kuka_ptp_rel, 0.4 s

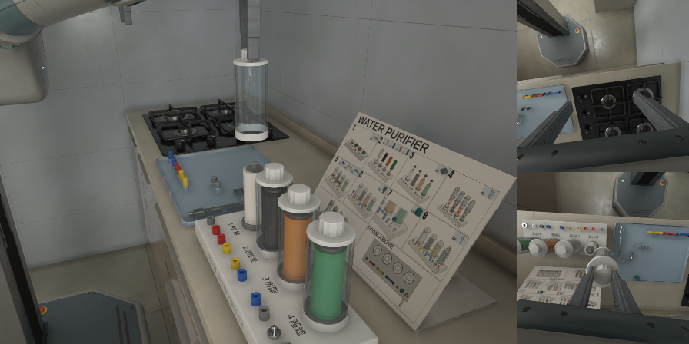R joints 108 60 -86 104 -76 106 -128, 546 -381 423, 0 1 -100, 10 99 1, 34. L joints 125 77 -90 126 -62 112 -125, 381 414 452, 0 0 -100, 0 100 0, 128. Torso joints 785. Base. Camera 239 -1180 532, 34 85 -40, 93 -38 -1

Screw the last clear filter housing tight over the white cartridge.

R: PTP_REL {A1 -2.00, A2 4.53, A3 -0.17, A4 1.07, A5 -1.98, A6 -1.21, A7 -12.60}
R: GRIP(0.3)
L: PTP_REL {A1 -0.04, A2 -0.04, A3 -0.03, A4 -0.07, A5 -0.05, A6 -0.02, A7 -0.05}
